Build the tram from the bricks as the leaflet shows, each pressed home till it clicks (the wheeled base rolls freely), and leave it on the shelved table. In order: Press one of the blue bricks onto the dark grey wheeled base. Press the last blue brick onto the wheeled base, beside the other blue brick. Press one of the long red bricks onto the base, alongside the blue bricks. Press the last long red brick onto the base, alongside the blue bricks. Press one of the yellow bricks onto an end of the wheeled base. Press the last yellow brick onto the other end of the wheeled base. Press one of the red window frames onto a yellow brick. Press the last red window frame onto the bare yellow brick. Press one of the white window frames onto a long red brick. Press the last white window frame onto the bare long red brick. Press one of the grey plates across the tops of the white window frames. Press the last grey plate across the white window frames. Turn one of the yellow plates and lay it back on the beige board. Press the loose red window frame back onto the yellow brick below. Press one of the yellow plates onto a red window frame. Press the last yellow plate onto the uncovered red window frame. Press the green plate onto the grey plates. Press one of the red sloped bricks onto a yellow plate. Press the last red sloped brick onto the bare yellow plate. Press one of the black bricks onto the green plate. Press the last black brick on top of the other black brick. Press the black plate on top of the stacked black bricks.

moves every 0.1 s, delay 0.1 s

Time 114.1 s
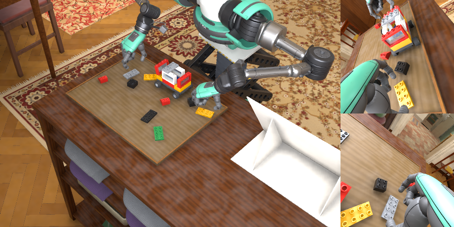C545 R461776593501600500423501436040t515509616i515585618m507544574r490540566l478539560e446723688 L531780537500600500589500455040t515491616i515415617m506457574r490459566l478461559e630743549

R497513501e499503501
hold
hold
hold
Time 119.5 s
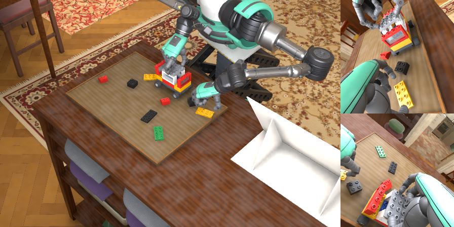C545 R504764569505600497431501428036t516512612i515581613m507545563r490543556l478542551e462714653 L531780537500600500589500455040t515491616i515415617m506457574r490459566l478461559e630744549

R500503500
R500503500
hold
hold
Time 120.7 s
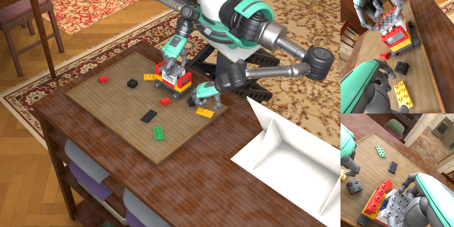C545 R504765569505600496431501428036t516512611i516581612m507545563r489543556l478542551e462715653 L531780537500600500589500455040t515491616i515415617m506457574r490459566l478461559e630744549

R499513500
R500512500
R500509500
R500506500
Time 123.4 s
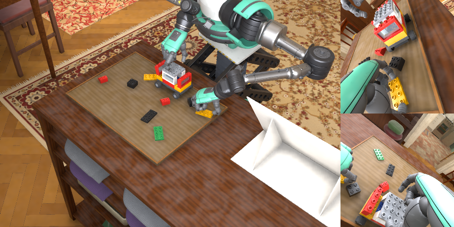C545 R504759570505600497431501428042t515508618i515585618m507544574r490541566l478539559e463712653 L531787537500600499589500455035t515487613i515418615m506456568r490459561l478460555e630743549

hold
hold
hold
R496497500497500498500 L501503500
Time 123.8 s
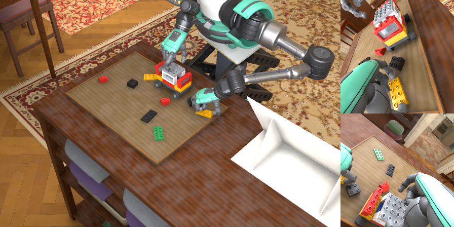C545 R504759569505600497431501428042t515508618i515585618m507544574r490541566l478539559e463712653 L531787537500600499589500455036t515487613i515418615m506456568r490459561l478460555e630743549

R492494501493499495500 L501499500
R488494503490499491500 L500493500e499504501
R485495505487498488500 L500486501t500496499i500505498
R483498505485498488500e476518536 L499482502500503500500i500503499m500500499r500500499l500500499
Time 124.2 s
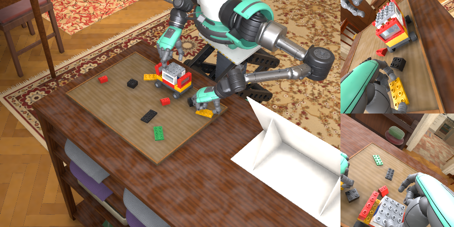C545 R501756569514598486432500427042t515508618i515585618m507544574r490541566l478539559e458715659 L531784537500600500589500455031t516485614i516422614m506456568r490459561l478460555e630744549

R483499505485499488500e480517536 L497481504500506500500t500498499i500502499
R485502504486499488500 L495484506500511500500t500503497i500496497m500501507r500501506l501501505
R486505503487499490500 L494487508500516500500t500501494i500499494
R490507502491499494500 L493487508500518500500t500500495i500500495
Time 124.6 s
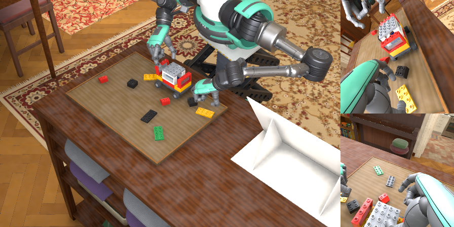C545 R495755571531588465433495426042t515508618i515585618m507544574r490541566l478539559e449724675 L530776539499600500583500444030t516484611i516422611m506457571r490460563l479460557e628743547

R496509501496499497500 L493487509500519500500t500498497i500503498
L494488509500518500500t501496499i501504500
R500503500 L496494505500511500500t501495500i501505500
L499499502t501495500i501505500
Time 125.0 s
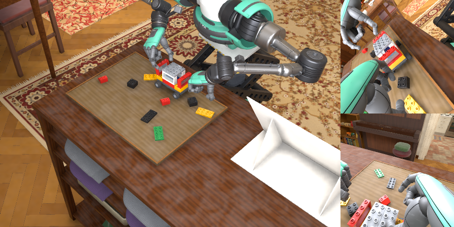C545 R493758571535585460433493426042t515508618i515585618m507544574r490541566l478539559e446729680 L527771542499600500565500424025t516481607i516426608m506457575r490460566l479461560e621740541

Li500505500
L500501500500500500500i500505500
Lt500499500i500505500
Lt501497500i501505500
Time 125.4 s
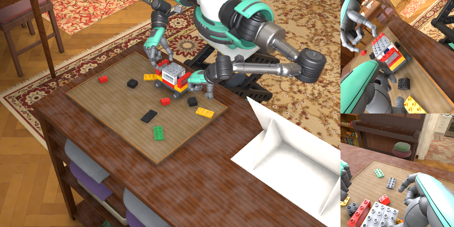C545 R493758571535585461433493426042t515508618i515585618m507544574r490541566l478539559e446729680 L527770543499600500564500423017t517477607i517433608m506457575r490460566l479461560e619739540

Lt501496500i501505500
Lt501496500i501505500
Lt500496500i500505500
Lt500496500i500505500
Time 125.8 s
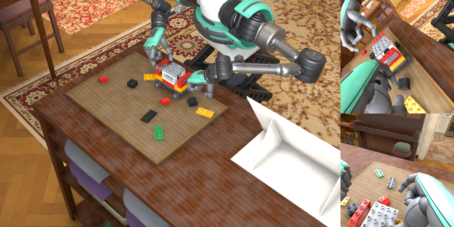C545 R493758571535585461433493426042t515508618i515585618m507544574r490541566l478539559e446729680 L527770543499600500564500423010t518472607i518439608m506457575r490460566l479461560e619739540

Lt500496500i501505500
Lt500496500i501505500
Lt500496500i501505500
Lt500496499i500505499
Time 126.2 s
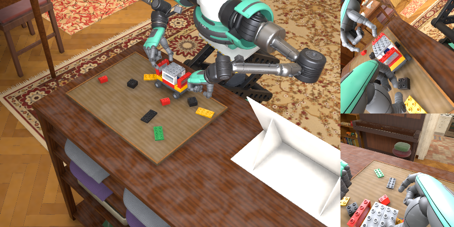C545 R493758571535585461433493426042t515508618i515585618m507544574r490541566l478539559e446729680 L527770543499600500564500423002t518468607i519444608m506457575r490460566l479461560e619739540

Lt500496499i500504499
Rt500501498i500499499 Lt500499500i499498500
R499500502502502500500 L501502499500498500500t500506500i499488500
R498500504504505500500t500500499 L502504498500495500500t499511500i498483500
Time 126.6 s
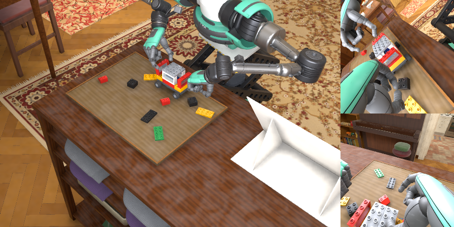C545 R493758571535585461433493426040t515509617i515585617m507544574r490541566l478539559e446729680 L527771542499600500564500423000t518464607i519446608m506457575r490460566l479461560e619739540

R496500507507508501500 L504506496500491500500t499515500i498481500
R494500509510511501500 L506507494500487500500t498515503i497483503
R493499510512513501500 L507508493500485500500t497514508i498484509
R493500511512514502500 L507509492500484500500t498510508
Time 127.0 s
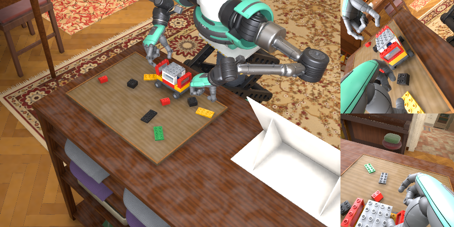C545 R490757575528590468422503438040t515509616i515584617m507544574r490541566l478539559e448724677 L529773540500600500577500437031t516484610i515420612m506457575r490460566l479461560e625741544

R493501511511515503500 L506511492500485500500
R493502511511515503500 L505512493500487500500t500504502
R492503510511515503500e509484487 L503513496500491500500t500502502
R492503510511514504500e510482488 L502513498500495500500t501501501
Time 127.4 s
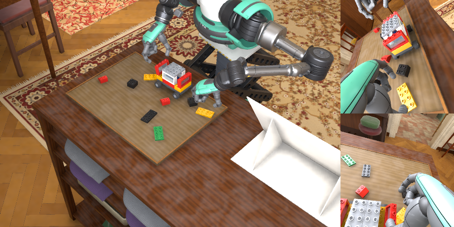C545 R487757580520595477411508455040t515509616i515584617m507544574r490541566l478539559e450719673 L531777537500600500588500452040t515490615i515415617m506457575r490460566l479461560e629743548

R493503510510514504500 L501509500
R493504511510515504500
R493506511509516505500e511486488
R493506510509515506500e514480489 L500501500
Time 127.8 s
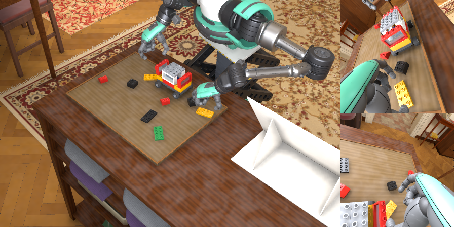C545 R483759585511599488403508477040t515509616i515584617m507544574r490541566l478539559e454714667 L531780537500600500589500454040t516491616i515415617m506457575r490460566l479461560e630743549

R493506510508514505500e516478490
R494507509507514505500e516478492
R495509507505510504500e513484493
R498510503503505502500e507491497
